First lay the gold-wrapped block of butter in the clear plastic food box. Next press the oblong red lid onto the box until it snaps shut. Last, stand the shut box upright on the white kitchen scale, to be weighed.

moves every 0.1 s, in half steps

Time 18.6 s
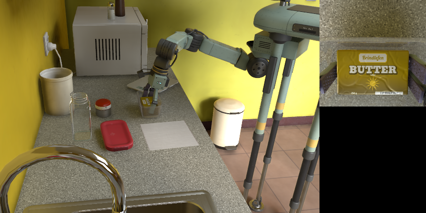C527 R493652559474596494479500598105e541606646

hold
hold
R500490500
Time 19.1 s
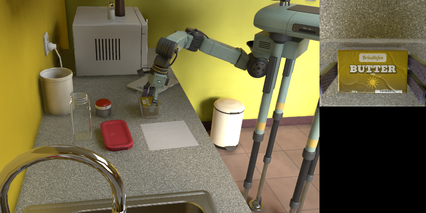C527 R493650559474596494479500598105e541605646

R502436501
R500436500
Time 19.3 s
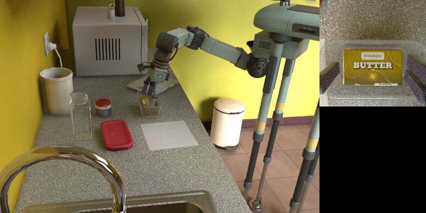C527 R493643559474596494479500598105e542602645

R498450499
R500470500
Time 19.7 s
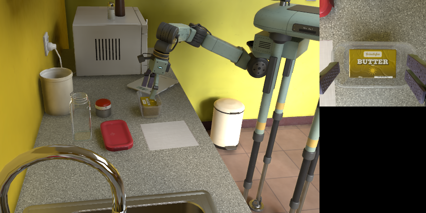C527 R493636559474596494479500598105e543599643

hold
hold
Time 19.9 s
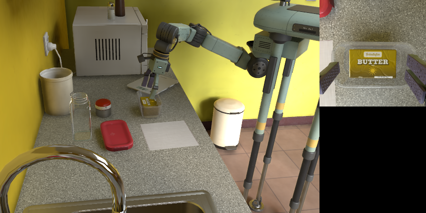C527 R493636559474596494479500598105e543599643

hold
R490490484499498502460
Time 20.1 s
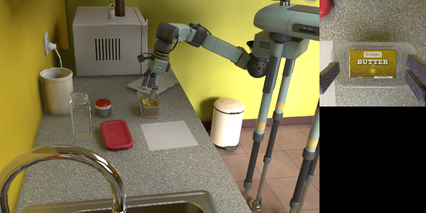C527 R493636559474596494479500598105e543599643

R479480468499494504460
R471484451498484508460
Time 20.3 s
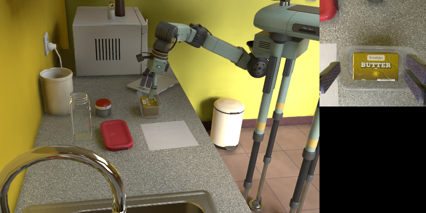C527 R491634556473596493477500597100e544599639

R467494445496476513460
R464504442494470519460
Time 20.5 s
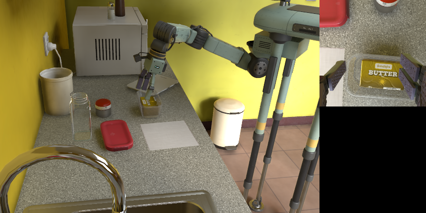C527 R488633550470595490469500595084e544600635

R463506444492468518460
R464508447490466518460
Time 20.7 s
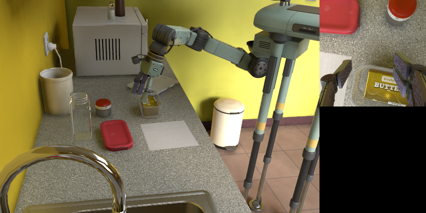C527 R484634545466593484459500591065e544601632

R465508445490466520500
R465508445488466519500
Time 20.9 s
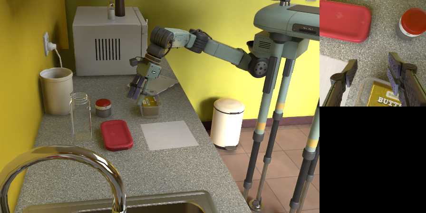C527 R481635539463590477448501585047e544603631

R465506445488466517500
R465506445487466515500
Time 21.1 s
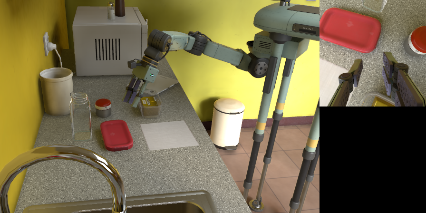C527 R477635533461586469438500579035e543606629

R466508443486466517500
R465512445485466514500
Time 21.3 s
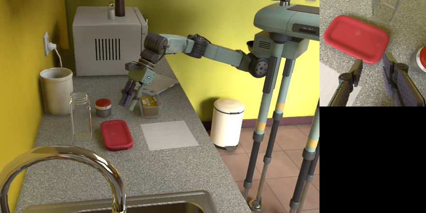C527 R474636528461583460429500571035e543609627

R466516443486470512500
R466526447489478509500
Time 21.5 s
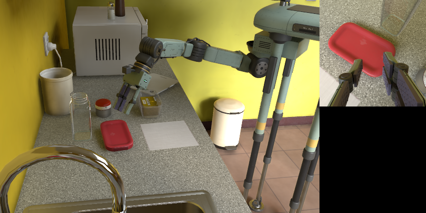C527 R470638522462579452422501562035e543613623

R471532451494488506500
R481532469
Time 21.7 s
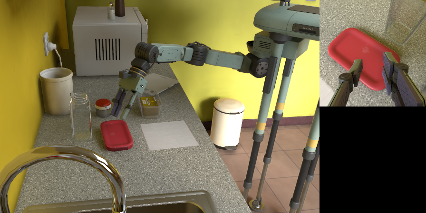C527 R467641517463577448419500558035e544616617

R491528482
R495522496
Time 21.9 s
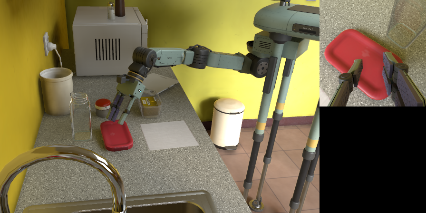C527 R466644515463577448419500558035e545617614

R499522497
R500514500498500499500
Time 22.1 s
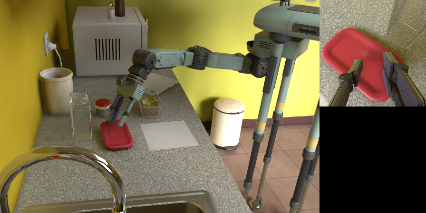C527 R466646515463577448419500558035e545618615

hold
R499504502
